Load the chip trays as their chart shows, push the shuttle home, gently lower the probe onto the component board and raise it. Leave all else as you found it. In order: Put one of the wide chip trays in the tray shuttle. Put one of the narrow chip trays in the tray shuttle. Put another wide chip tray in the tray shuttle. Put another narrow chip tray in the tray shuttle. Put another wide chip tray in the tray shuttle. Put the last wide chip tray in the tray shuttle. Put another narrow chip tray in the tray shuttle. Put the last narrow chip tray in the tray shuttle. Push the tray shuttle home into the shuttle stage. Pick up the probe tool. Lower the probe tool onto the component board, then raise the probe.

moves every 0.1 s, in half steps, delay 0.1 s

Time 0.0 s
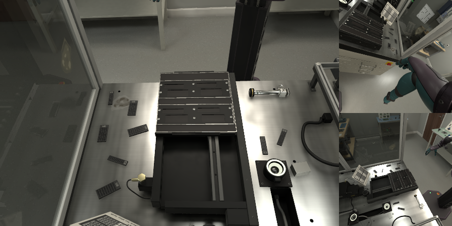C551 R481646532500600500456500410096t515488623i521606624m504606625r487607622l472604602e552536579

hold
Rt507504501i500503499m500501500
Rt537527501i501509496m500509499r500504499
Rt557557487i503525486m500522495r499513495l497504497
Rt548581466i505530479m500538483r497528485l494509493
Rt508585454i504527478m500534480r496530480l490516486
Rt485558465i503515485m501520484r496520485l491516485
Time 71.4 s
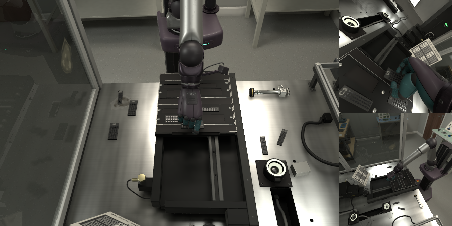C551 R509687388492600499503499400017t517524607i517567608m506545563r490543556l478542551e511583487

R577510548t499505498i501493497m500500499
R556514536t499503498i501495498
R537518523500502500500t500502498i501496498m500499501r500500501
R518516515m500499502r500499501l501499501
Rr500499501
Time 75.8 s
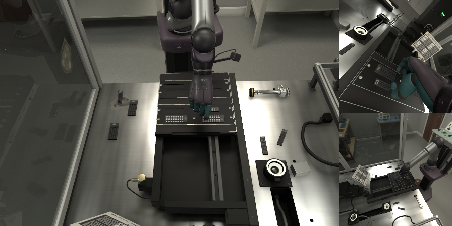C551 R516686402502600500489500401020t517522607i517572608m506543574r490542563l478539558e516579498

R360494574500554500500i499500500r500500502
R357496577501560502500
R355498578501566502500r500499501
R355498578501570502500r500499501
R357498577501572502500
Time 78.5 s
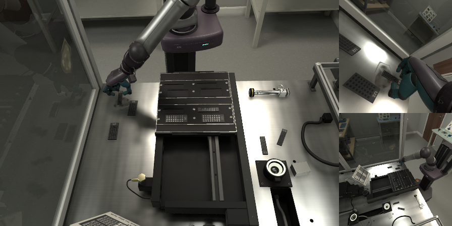C551 R433711446500600500400500496019t517523607i517571607m506543574r490540566l479539559e519597470

R501510497t500500501i500500501r500500501
R501512497500498500500t500500501
R501512497
R499512498
R500512500
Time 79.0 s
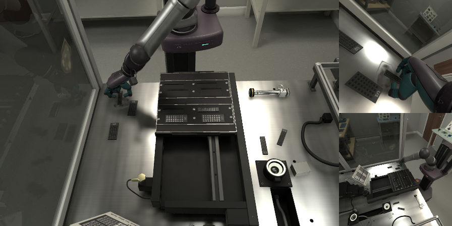C551 R433714445500600500400500495017t517524607i517570608m506543574r490540567l479539559e519598468

R499510503
R499510503
R499508503
R501508502
R500508500
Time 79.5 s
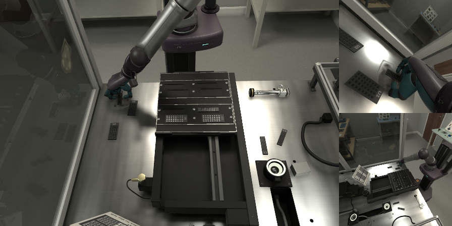C551 R433716445500600500400500495017t517524607i517569608m506543574r490540567l479539559e519600466

R501498502i500501500
R501498502
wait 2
Ri499501501
hold
Rt500505500i500495500
hold
Ri501495500
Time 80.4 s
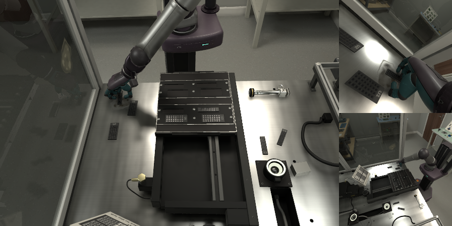C551 R433716445500600500400500495016t517525607i517569608m506543574r490540567l479539559e519600466

Ri501495500
Ri501495500
Rt500502500i500495500
Rt500503500i500495500
Rt500504500i500495500
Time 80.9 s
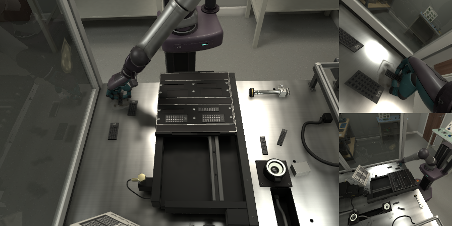C551 R433716445500600500400500495008t517529607i518561608m506543574r490540567l479539559e519600466

Rt501501499i501499499r500500499
Rt501503497i501497497m500500498r500500498l500500499
Rm500500497r500500497l500500498
Rt500504498i500495498m500500497r500500497l500500498
Ri501493498m500500497r500500497l501500497
R498496501t500505498m500500497r500500497
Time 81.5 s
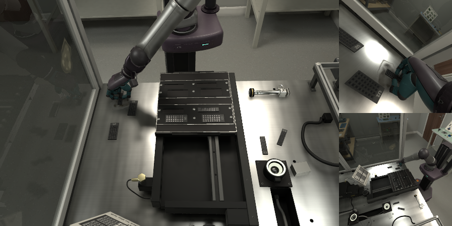C551 R433716445500600500400500495005t518531606i518560608m507543571r490540564l479539557e519600466

R500492500i501492496m500500497r500500497l501501498
R500476500500502500500t500506497i501492496m500500497r500500497l500501498
R503456501500506500500
R511426503498518501500t500507496i502491495m500500497r500501498l500501498
R525402500496530499500
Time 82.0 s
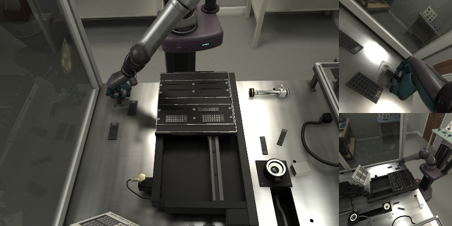C551 R433713445500600500400500496005t518531607i518560608m507543566r490540559l479540554e520598468

R552388499496546499500
R579390497496558499500m500501498r500501498l500501499
R604408495496566501500
R618428495496570501500
R625450495495570504500m500501500r499501499l500500499
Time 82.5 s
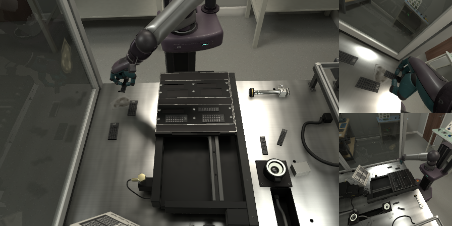C551 R442695445500600497402501520005t518531607i519560608m507544563r490541557l479541552e538597479

R627466494495572504500
R625482495497572503500
R624490493497572503500
R624496493496572501500
R624500493497572503500
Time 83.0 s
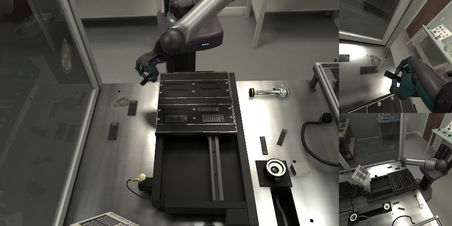C551 R468686443495600494425500567006t518531607i519560608m507545563r490542556l478541551e556607485

R628502493497572503500
R630502493499572503500
R637502493499570503500
R639504492499568503500
R635506493501560502500
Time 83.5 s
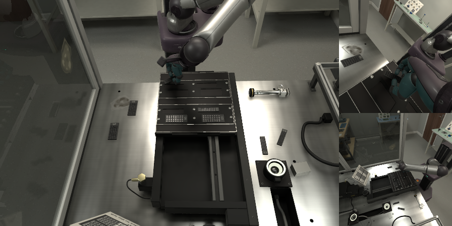C551 R493686441489599496465500594006t518531607i519560608m507545563r490542556l478541551e564616486

R624508493501552502500
R606510494501540502500
R587512496500532500500
R565518498
R542522499499512498500
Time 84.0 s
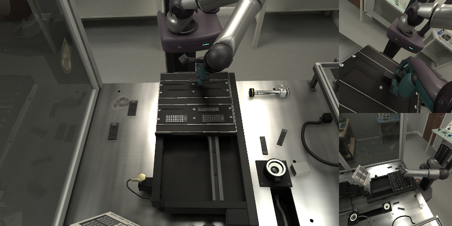C551 R515687440486599499496500600006t518531607i519560608m507545563r490542556l478541551e569621488

hold
hold
R501504502
hold
hold
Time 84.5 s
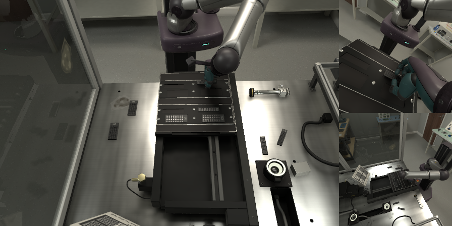C551 R522690439486599500503501600006t518531607i519560608m507545563r490542556l478541551e570623488

hold
hold
R498500501502500506500
R497504499501498510500
R497506499503498514500
R497508497501498515500
